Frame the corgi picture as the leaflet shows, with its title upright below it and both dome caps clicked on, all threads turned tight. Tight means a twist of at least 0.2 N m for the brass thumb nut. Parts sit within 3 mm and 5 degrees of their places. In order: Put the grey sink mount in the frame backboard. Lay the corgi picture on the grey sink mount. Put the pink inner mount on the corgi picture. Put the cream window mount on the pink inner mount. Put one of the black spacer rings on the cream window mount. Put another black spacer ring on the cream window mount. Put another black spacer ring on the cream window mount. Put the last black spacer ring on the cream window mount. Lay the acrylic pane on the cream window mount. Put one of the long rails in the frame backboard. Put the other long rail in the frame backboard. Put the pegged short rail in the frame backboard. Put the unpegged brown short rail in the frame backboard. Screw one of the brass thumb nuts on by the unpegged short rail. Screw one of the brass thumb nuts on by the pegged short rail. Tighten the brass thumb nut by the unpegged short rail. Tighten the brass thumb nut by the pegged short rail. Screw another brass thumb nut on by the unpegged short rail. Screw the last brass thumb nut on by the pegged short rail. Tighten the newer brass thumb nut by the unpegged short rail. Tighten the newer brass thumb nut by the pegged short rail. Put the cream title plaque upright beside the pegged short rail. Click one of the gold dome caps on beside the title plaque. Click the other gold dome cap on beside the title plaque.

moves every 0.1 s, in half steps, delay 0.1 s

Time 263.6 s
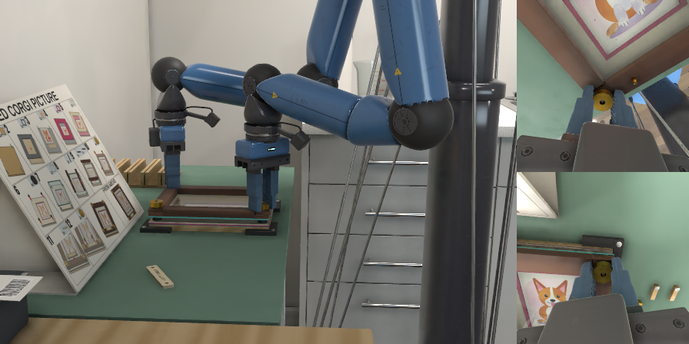C514 R457595610500600500489500599023e533544632 L504595567500600500583500555024e565543515

R500500500500604500500 L500500500500608500500
R500500500500604500500 L500500500498606500500
R500500500500602500500 L500500500498604500500
R500500500500602500500 L500500500500588500500
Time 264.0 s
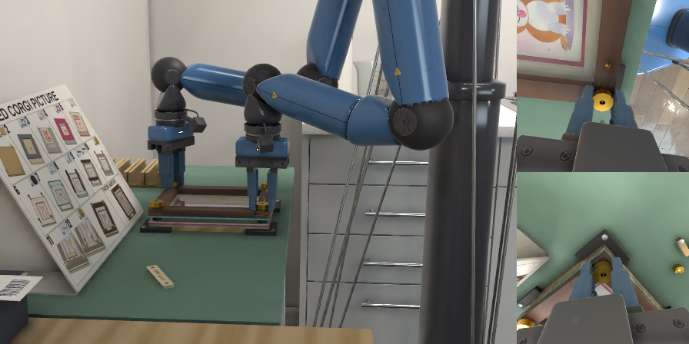C514 R457595610500600500563500578023e533544632 L504595567500600500597500477024e565544515

R500500500500600500500 L500500500500570500500
R500500500500588500500 L500500500500558500500
R500500500500572500500 L500500500500550500500
R500500500500558500500 L500500500500542500500
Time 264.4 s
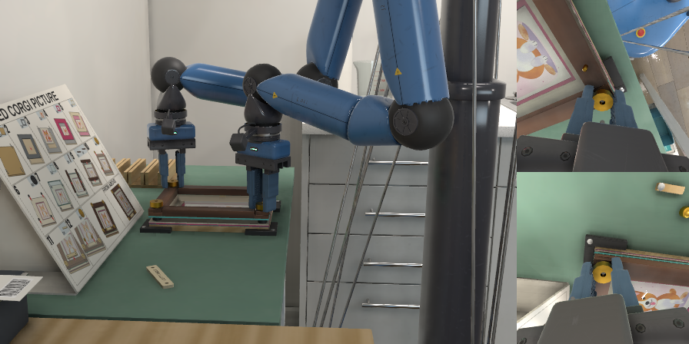C514 R457595610500600500598500520023e533544632 L504595567500600500573500432024e565543515

R500500500500550500500 L500500500500534500500
R500500500500544500500 L500500500500530500500
R500500500500538500500 L502500500500526500500
R500500500500532500500 L500500500500516500500
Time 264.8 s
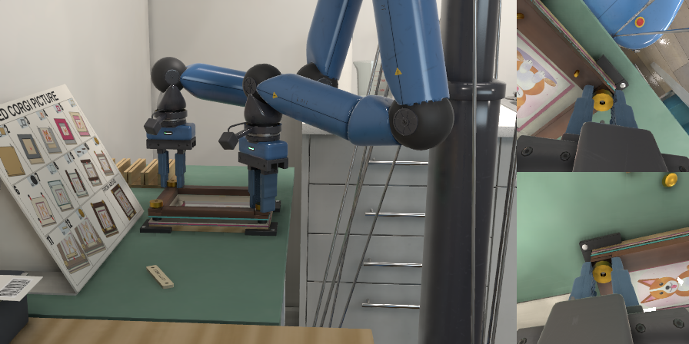C514 R457595610500600500599500485023e533544632 L504595567500600500555500417025e565543515

R500500500500526500500 L500500500
R500500500500516500500
hold
hold
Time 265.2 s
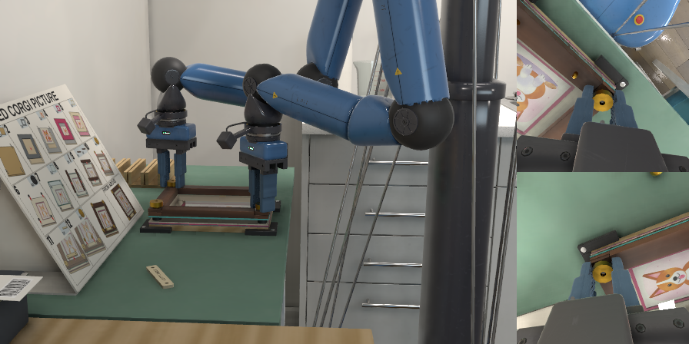C514 R457595610500600500596500472024e533544632 L504595567500600500552500414025e565543515

R500500500500504500510 L500500500500524500500
L500500500500542500500
L500500500500542500500
R500500500500496500500 L500500500500534500500
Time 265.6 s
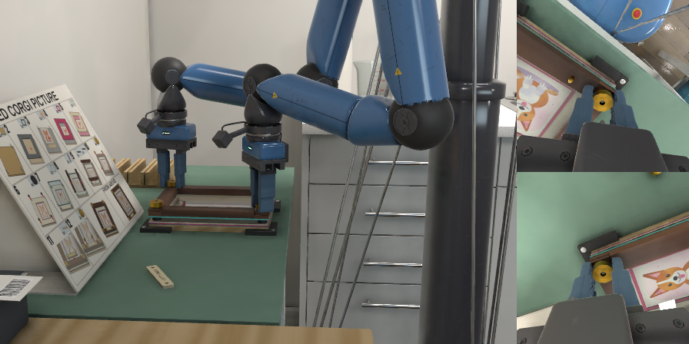C514 R457595610500600500596500472029e533544632 L504595567500600500534500406025e565543515

R500498500500464500500 L500500500500520500500
R500498502500430500500
R500498500500414500500
R500498500500412500500
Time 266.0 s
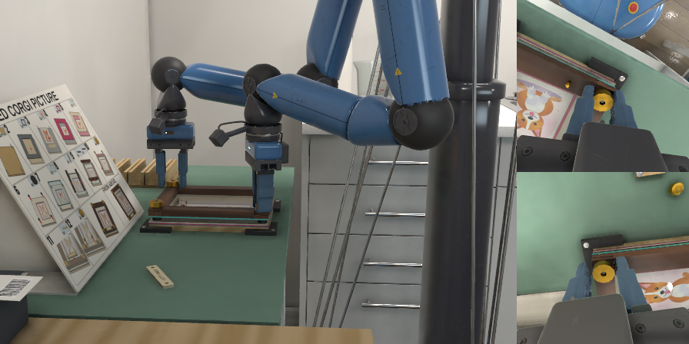C514 R457595610500600500600500508034e533544632 L504595567500600500522500402024e565543515

R500496500500414500500
R500496500500414500500
R500498500500412500500
R500498500500412500500
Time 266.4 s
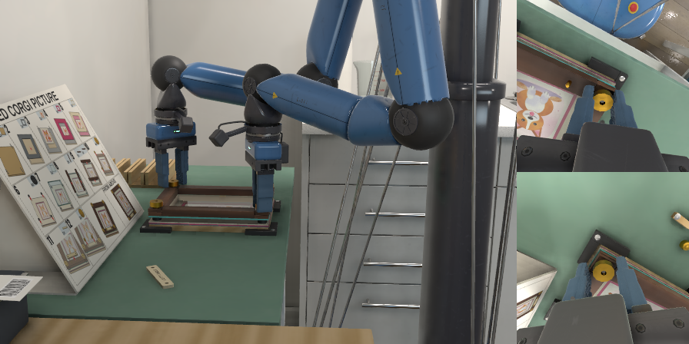C514 R457595610500600500573500568034e533544632 L504595567500600500522500402024e565543515

R500498500500412500500
R500494502500418500496
R502482506502450500500
R509472513502482500500
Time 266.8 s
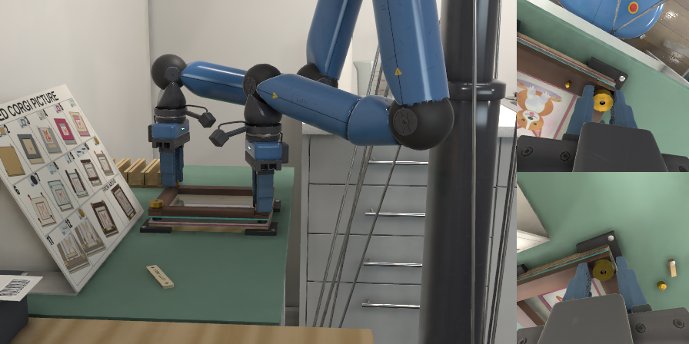C514 R457593610500600500520500598034e533544632 L504595567500600500522500402024e565543515

R527474538500496500500
R542480565500496500500
R552484581500496500500 L500500500500500500500
R556484584500496500500
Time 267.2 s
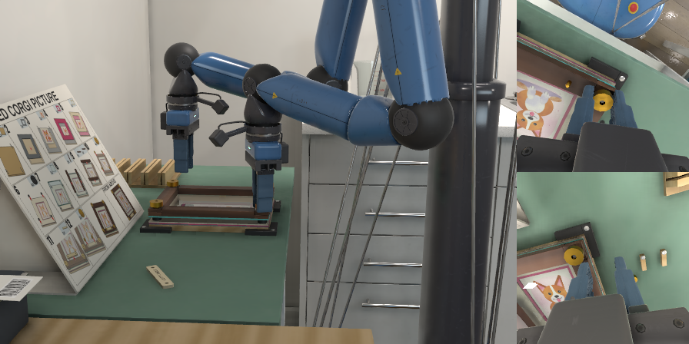C514 R463588621499600500514500599030e539545635 L504595567500600500522500402024e565543515

R556484586500494500500
R556486584
R554486581502496498500
R547490573502494498500
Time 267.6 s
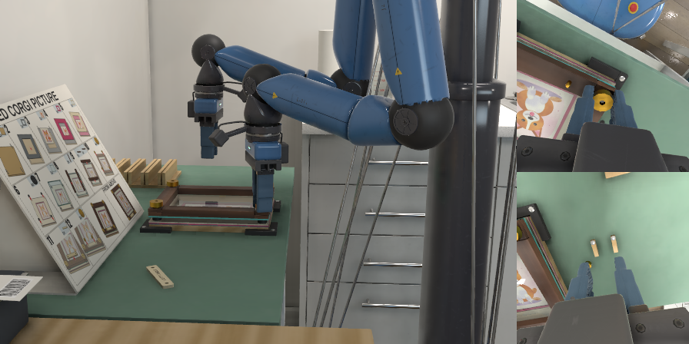C514 R476585639499600500511501599030e552547638 L504595567500600500522500402024e565543515

R531504550
R516518525
R505514510
R502506504
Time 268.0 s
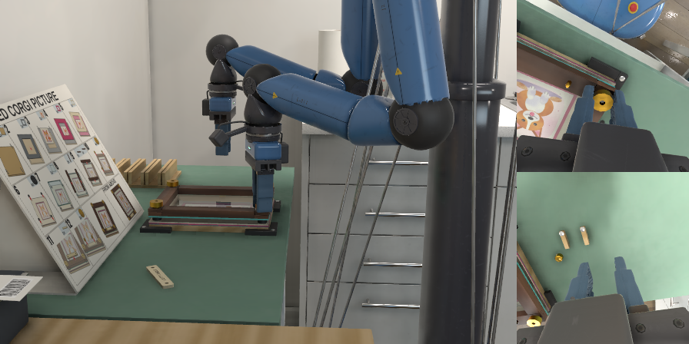C514 R482586649500600500508500600030e559546637 L504595567500600500522500402024e565543515

hold
R500500500
L500500500500502500500
L500500500500520500500
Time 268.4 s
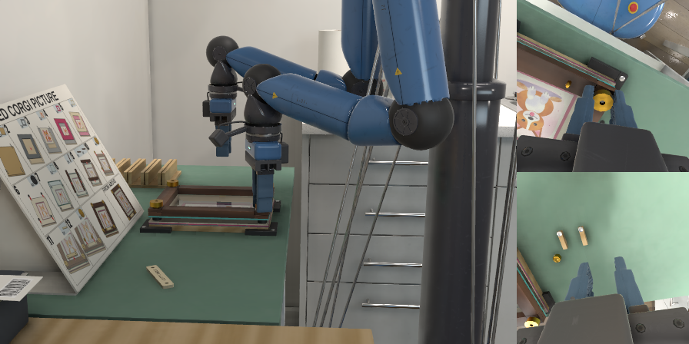C514 R482586649500600500509500600030e559546637 L504595567500600500521500402024e565543515

L500500500500540500500
L500500500500540500500
L500500500500534500500
L502500502500522500500
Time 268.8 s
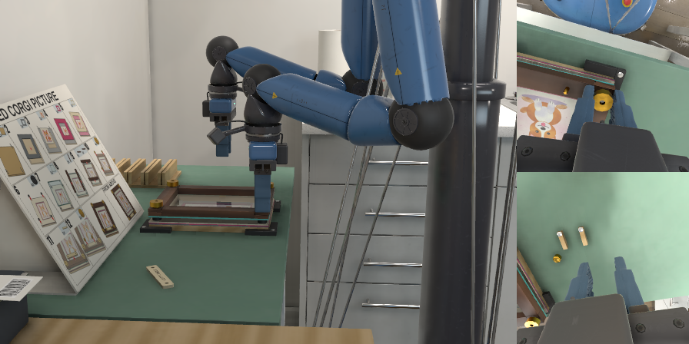C514 R482586649500600500509500600030e559546637 L504595567500600500498500400023e565543515

hold
hold
hold
L500500500500504500511
hold
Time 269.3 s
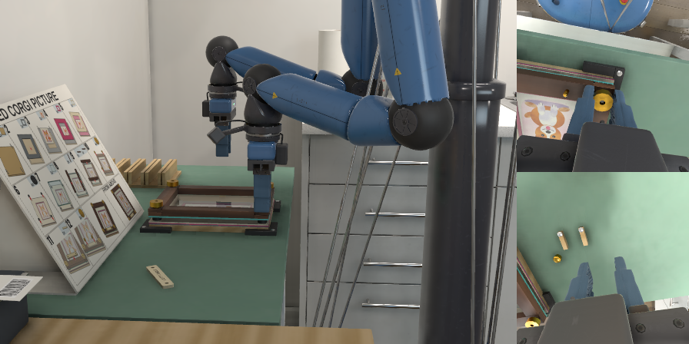C514 R482586649500600500509500600030e559546637 L504595567500600500492500400023e565543515

hold
L500500500500494500500
L500498500500456500500
L500496500500414500500
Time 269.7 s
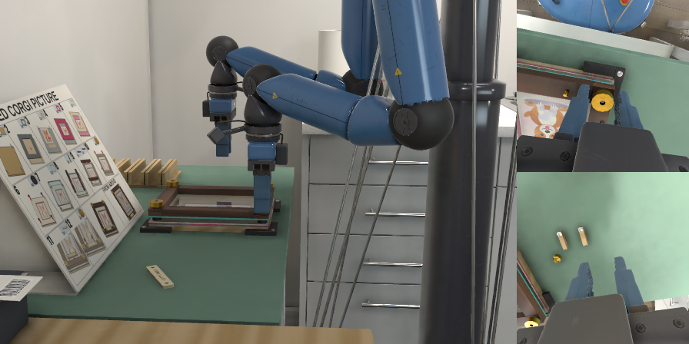C514 R482586649500600500509500600030e559546637 L504595567500600500499500400034e565543515

L500496500500396500500
L500498500500394500500
L500498500500394500500
L500498500500392500500
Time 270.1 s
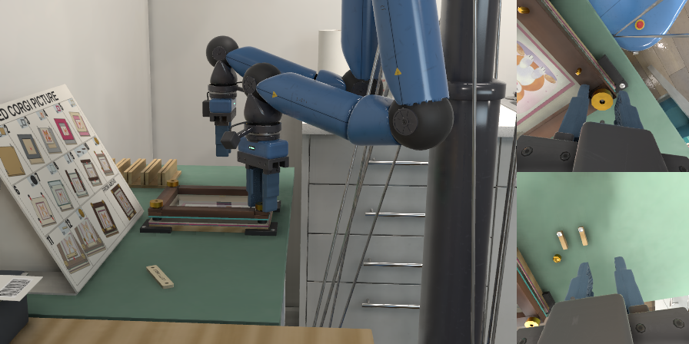C514 R482586649500600500509500600030e559546637 L504595567500600500570500428034e565544515

L500496500500392500500
L500496500500394500500
L500498502500394500500
L500496500500400500500
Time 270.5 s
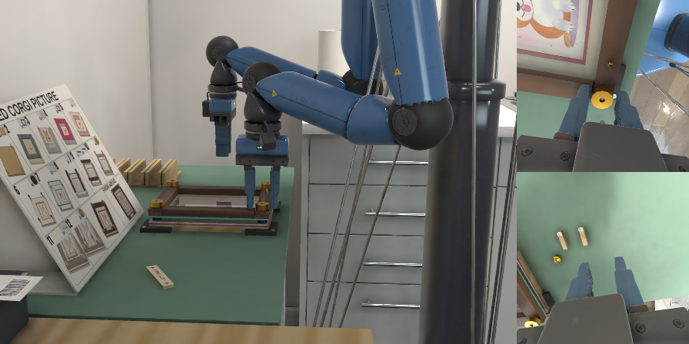C514 R482586649500600500509500600030e559546637 L504594567500600500600500502034e565544515

L500480498500438500500
L493466490
L475468464500496500500
L458480437
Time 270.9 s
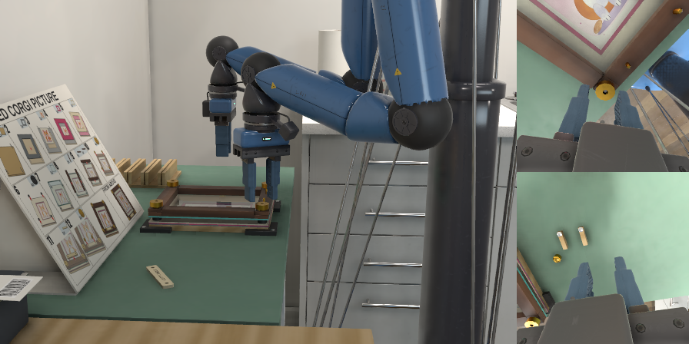C514 R482586649500600500509500600030e559546637 L503589565500600500592500539034e564544515

L446496419
L440510412500500500500
L440514410
L440514410
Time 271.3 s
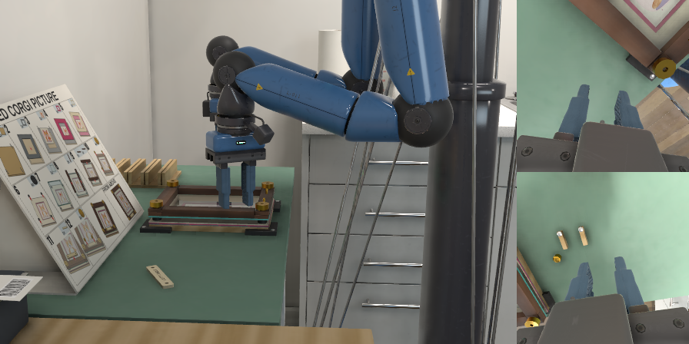C514 R482586649500600500509500600030e559546637 L491589547500600501592499540034e567544523

L440514410498500502500
L440514410498498502500
L438514410
L438514410
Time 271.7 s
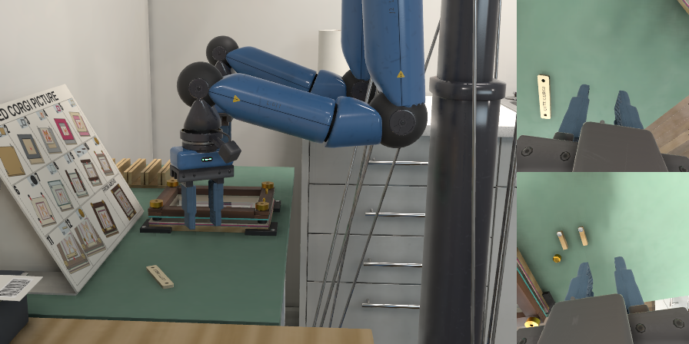C514 R482586649500600500509500600030e559546637 L478592528500600502591500541034e559546530

L442512412498500500500
L449514421
L464520446
L482524473498500500500
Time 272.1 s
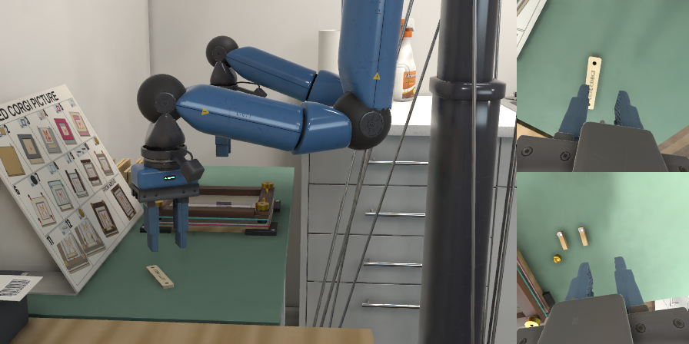C514 R482586649500600500509500600030e559546637 L466595510500600501591500542034e544547530

L493518490
hold
hold
hold
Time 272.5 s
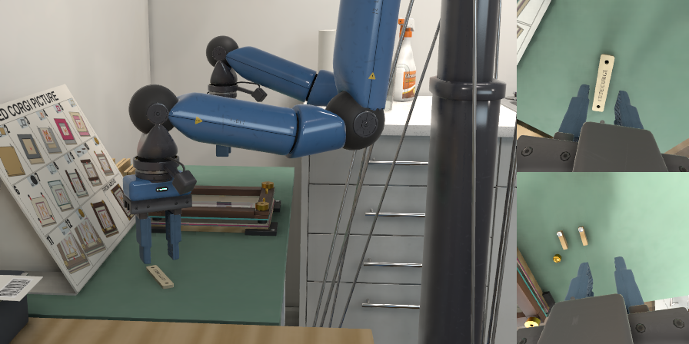C514 R482586649500600500509500600030e559546637 L464598508500600501591500542034e541546529

L500510500498498500500
L500520500
L500524502500498500500
L500524502500498500500
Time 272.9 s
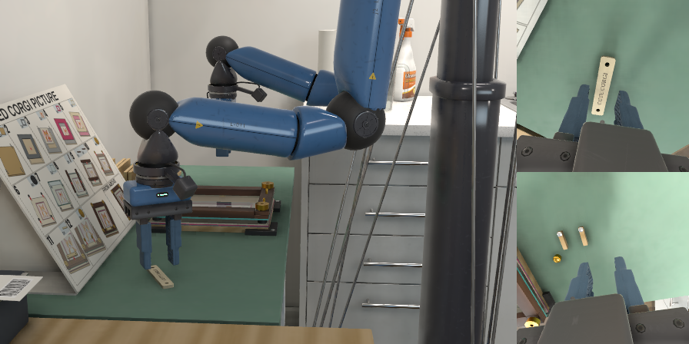C514 R482586649500600500509500600030e559546637 L464601508500600500590500543034e541546529

L498522500
L500518500
hold
L500502500
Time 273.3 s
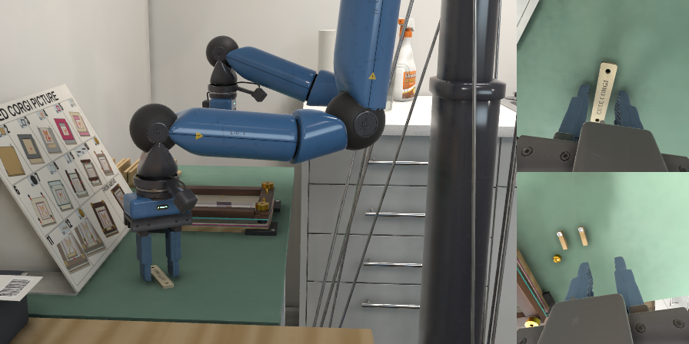C514 R482586649500600500509500600030e559546637 L464606508500600500590500543034e541546529

L500500500500500500475
hold
hold
hold
hold
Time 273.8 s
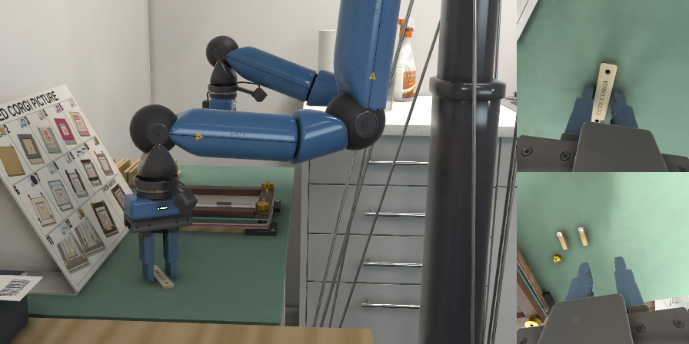C514 R482586649500600500509500600030e559546637 L464606508500600500590500543019e541546529

hold
L500496500
L502482502
L505464510
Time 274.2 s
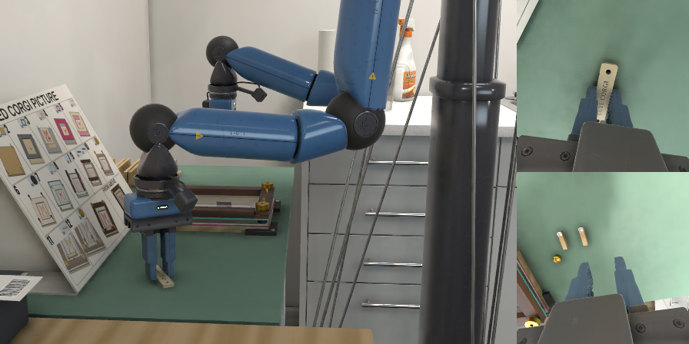C514 R482586649500600500509500600030e559546637 L464605508500600500590500543017e541546529

L518454535500506500500
L534456562500512500500
L546466581500516500500
L550476593500518498500
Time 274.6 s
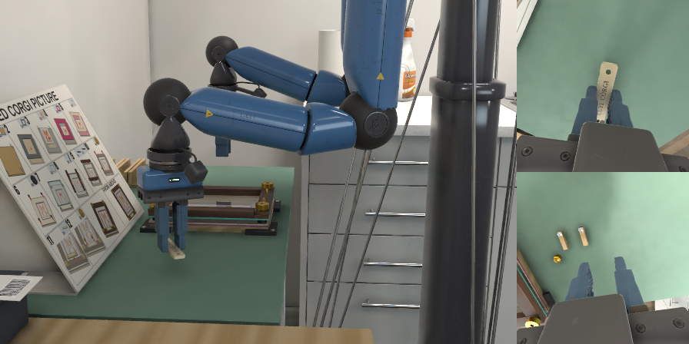C514 R482586649500600500509500600030e559546637 L469596518499600499593501538017e547547530

L553482597502518498500
L551484597502518500500
L551484597502518500500
L553482597502520500500
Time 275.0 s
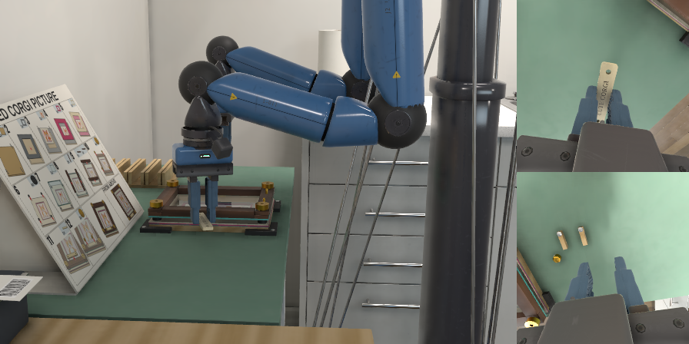C514 R482586649500600500509500600030e559546637 L480592539499600499597501525017e558546529

L552482595502520498500
L551482597502518498500
L551482597502518500500
L551484597502518500500
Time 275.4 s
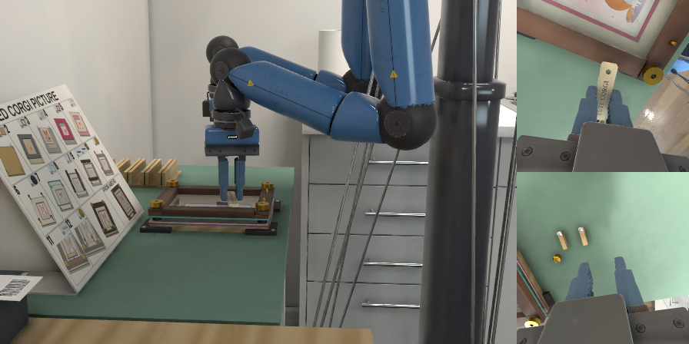C514 R482586649500600500509500600030e559546637 L492587560499600499599501511017e561545523

L551482597502518498500
L548484595502518498500
L543500579502516498500
L532518560502512498500
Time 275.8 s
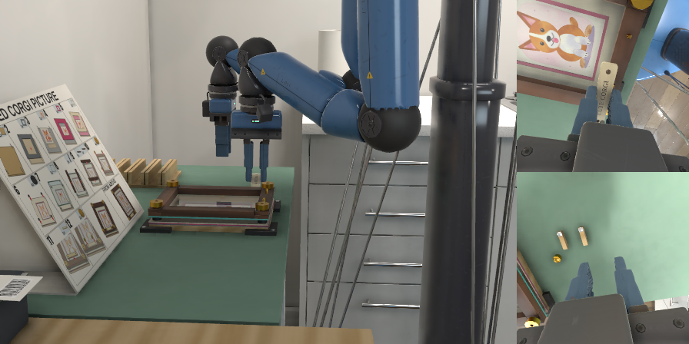C514 R482586649500600500509500600030e559546637 L502584581499600499600501497017e554546522

L518530535
L507534514502502500500
L502522502
L500506500
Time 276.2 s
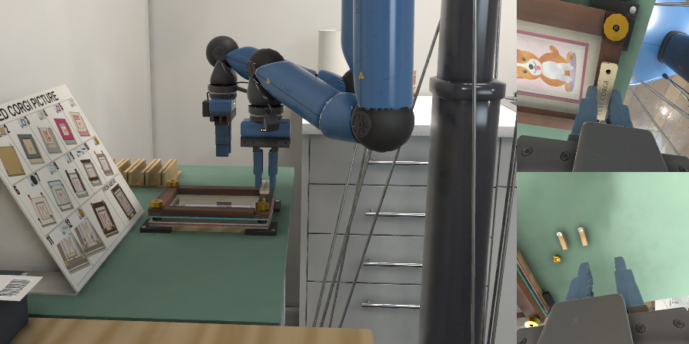C514 R482586649500600500509500600030e559546637 L506590587500600500600500493017e552546523

hold
hold
R501504490500506500500 L500510502
R501508478500514500500 L500518502
R500514464500524500500 L500520500
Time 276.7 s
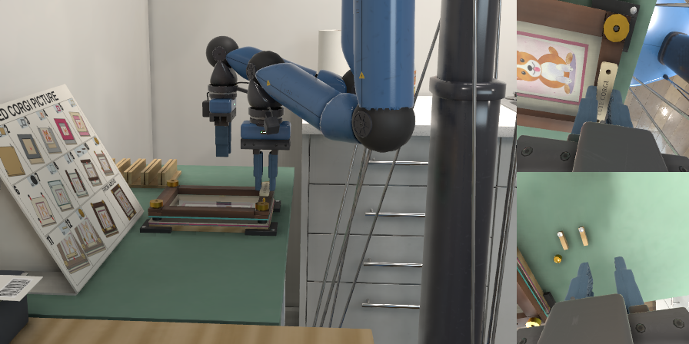C514 R482587648500600500511500599030e559546637 L506592587500600500600500493017e552546523

R501518452500532500500 L500520500
R500520446500536500500 L500512500
R500522446498536500500 L500502500
R500522448498536500500
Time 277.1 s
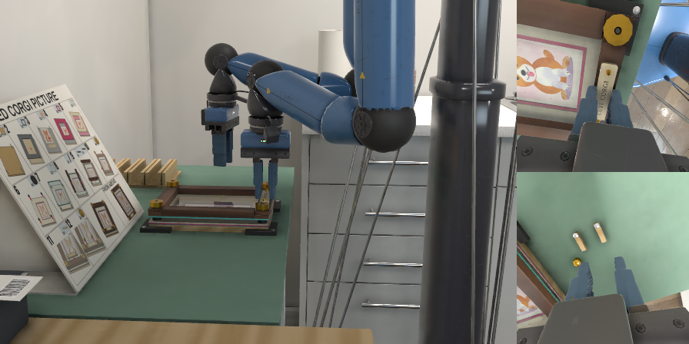C514 R482591638500600501533499595030e560546638 L506595587500600500600500493017e552546523

R501522452500534502500
R500524466500522502500
R499528482498512500500
R499518492
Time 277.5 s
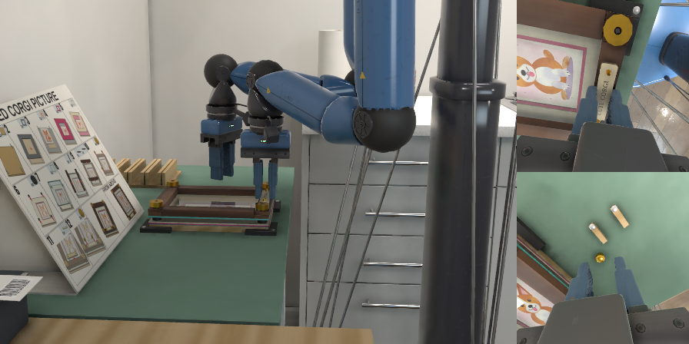C514 R482596628500600501554499584030e561546639 L506595587500600500600500493017e552546523

hold
hold
hold
L500502500500500498511
hold
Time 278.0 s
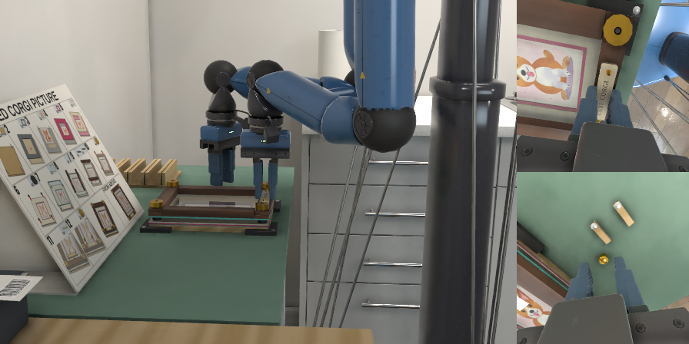C514 R482598627500600500555500583030e561546639 L506595587500600500600500493017e552546523

hold
hold
hold
hold
hold
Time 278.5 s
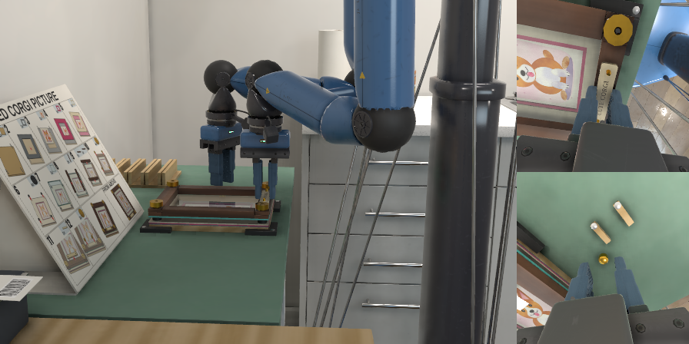C514 R482598627500600500555500583030e561546639 L506595587501600500600499493022e552546523

hold
R500508500 L500490500
R500522502 L500472498
R500530502 L495458488500492502540
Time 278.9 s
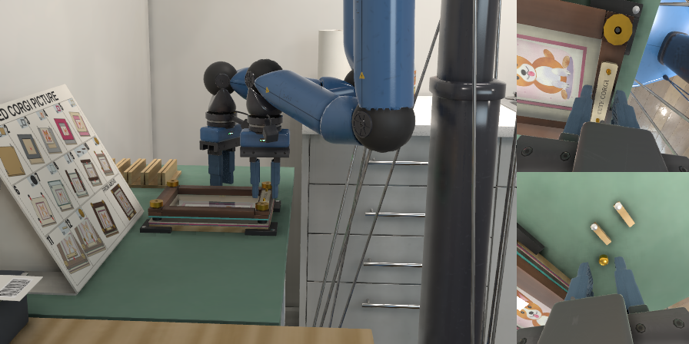C514 R482600627500600500555500583030e561546639 L506594587501600500600499493028e552546523

R500532500 L486456475500480500540
R502524500500500500477 L479468461500470500528
L475486456500464500500
L475496454500464500500
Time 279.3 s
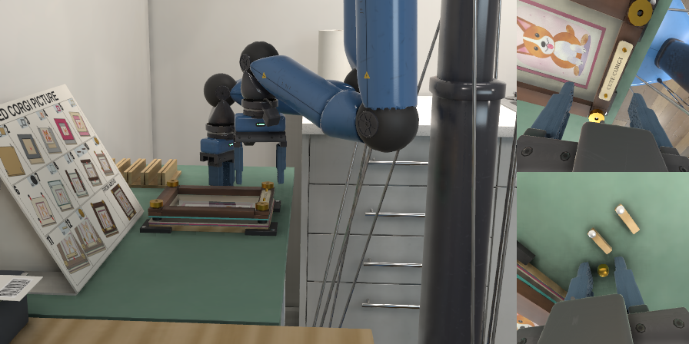C514 R482606627500600500555500583030e561546639 L502586581500600500599500510070e553546522

L475496452498464500500
R500500500 L475496452498462500500
L475498454500462500500
L475498454500464500500
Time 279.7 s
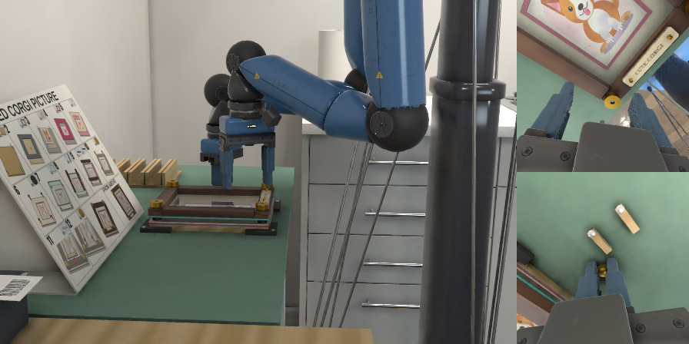C514 R482606627500600500555500583013e561546639 L497585570501600500592499538070e557546522

L475498452498464500500
R500490500 L475496452498462502500
R500472500 L473496454498464502500
R504448494 L473498454500464500500
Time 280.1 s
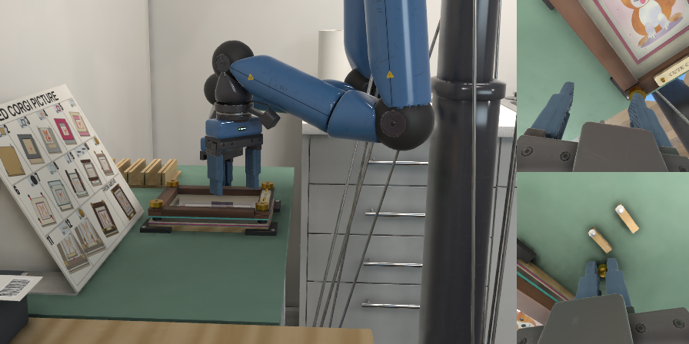C514 R482604627500600500555500583013e561546639 L491585559500600501578500563070e560545523

R511426485 L475498454500462500500
R528428464 L475496454498462500500
R548452439 L475496454498464500500
R563472422500498498500 L475498452498464500500
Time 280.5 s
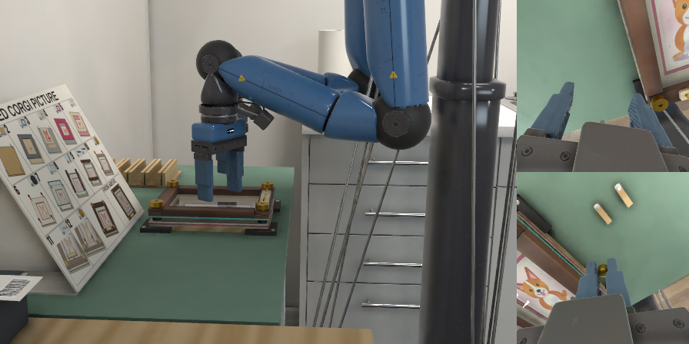C514 R486590621499600500555500583013e562546640 L485584549500600501557499582070e559546526

R567480417 L475498452498464500500
R565484417 L473496454500464502500
R561486422 L473496454500462502500
R548496437498498498500 L475496454498464500500
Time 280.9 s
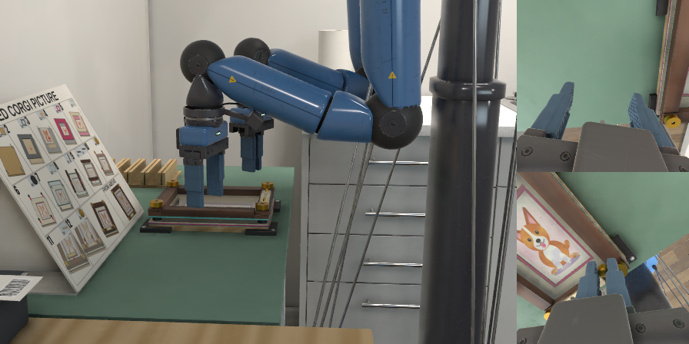C514 R500585603499600501555500584013e566546645 L479584538500600501531499595070e556546529

R532512462 L477498455498466500500
R515516481 L482506467500472500500
R506510494 L489516481500484500500
L495518490498494500500
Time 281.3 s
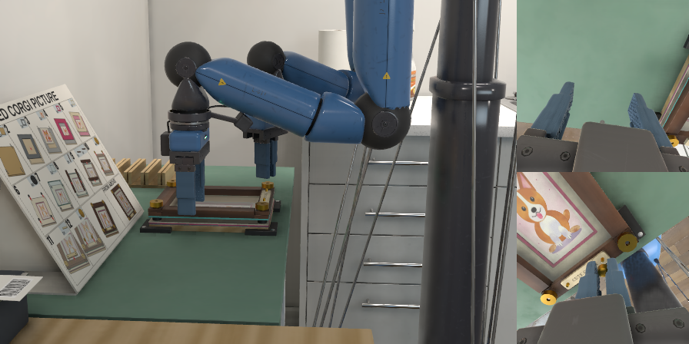C514 R506587596500600500554500584013e565545647 L474584530500600501508499600070e552546530

L498510496498498500500
hold
hold
hold
R500510498
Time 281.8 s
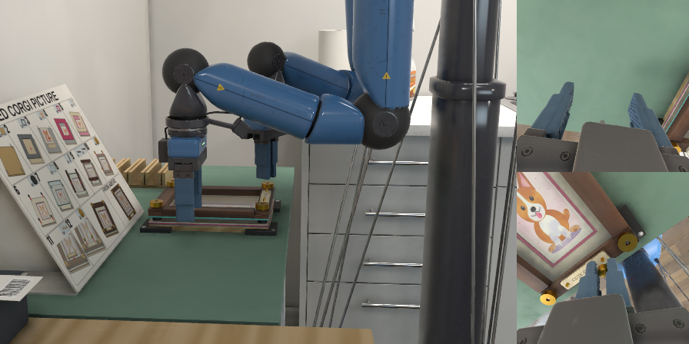C514 R506587596500600500554500584013e565545648 L474586529500600500507500600070e552546530

R500522498500500502500
R500524498
R500518500
R500516500
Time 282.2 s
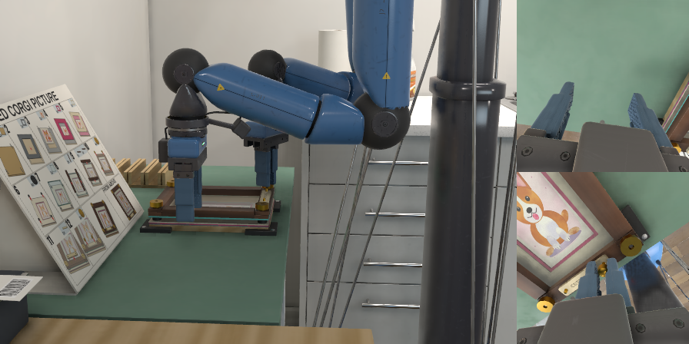C514 R506591596499600500554500584013e566545648 L474586529500600500507500600070e552546530

R502516500
R500514500
R500512500
R500512500
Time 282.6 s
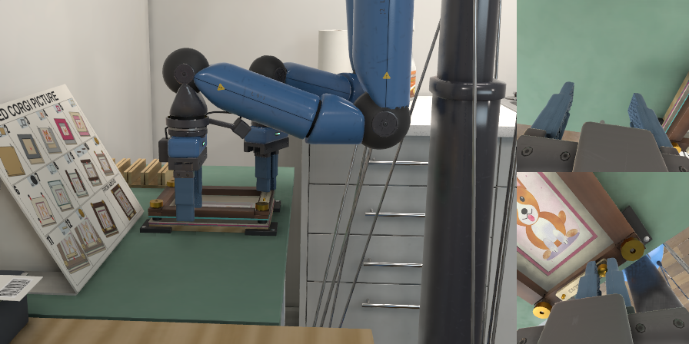C514 R506594596499600500554500584013e566545648 L474586529500600500507500600070e552546530

R500510500 L500500500
R500504500
R500496500
R500494500
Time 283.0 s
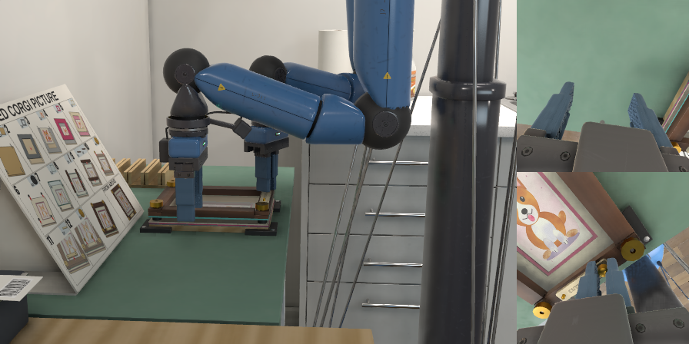C514 R506594596499600500554500584013e566545649 L474586529500600500507500600070e552546530

hold
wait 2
R500498500
R500500500502500500511
hold
